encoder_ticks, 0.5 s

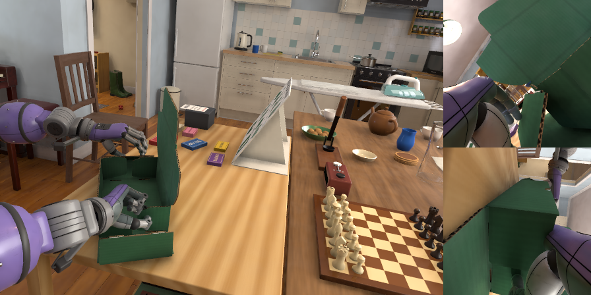R joints 45 42 -46 95 98 -12 -122, 555 -106 822, 88 13 -46, -7 99 15, 0, tips 17 38 107, 19 52 108, 7 45 63, -11 43 56. L joints 21 25 -12 108 9 -21 3, 542 182 838, 65 -3 -76, -71 33 -62, 38, tips 9 -21 123, 20 -73 125, 4 -74 124, -12 -76 122. Torso joints 436. Base. Camera 472 -699 1230, 33 87 -36, 94 -32 11
2557,2531,1526,3130,3166,1911,657,0,17,38,107,19,52,108,7,45,63,-11,43,56,2285,2332,1908,3281,2155,1804,2082,38,9,-21,123,20,-73,125,4,-74,124,-12,-76,122,436,0,0,2048

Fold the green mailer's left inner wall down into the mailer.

2523,2497,1569,3114,3206,1894,555,0,19,49,101,21,43,103,7,45,63,-11,43,56,2258,2212,1962,3259,2083,1895,2080,48,15,-16,124,21,-78,125,4,-79,125,-13,-81,121,436,0,0,2048
